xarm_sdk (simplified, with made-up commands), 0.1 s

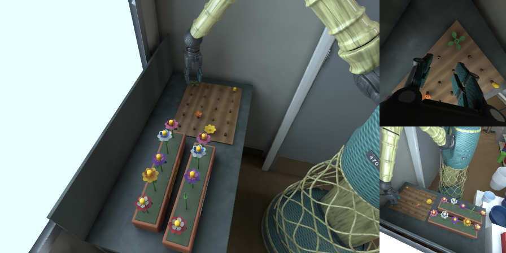R 585 -727 125, 1 0 -100, -100 0 -1, 54. Base. Camera 808 222 912, -13 -62 -78, -97 22 -2
arm.set_servo_cartesian([584.7, -727.2, 124.7, -179.6, -0.1, -89.9])
arm.set_gripper_position(411)
base.move(0.0, 0.0, 0.0)

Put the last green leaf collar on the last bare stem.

arm.set_servo_cartesian([573.5, -763.2, 103.8, -179.6, -0.3, -92.7])
base.move(-0.1, 0.0, 0.0)
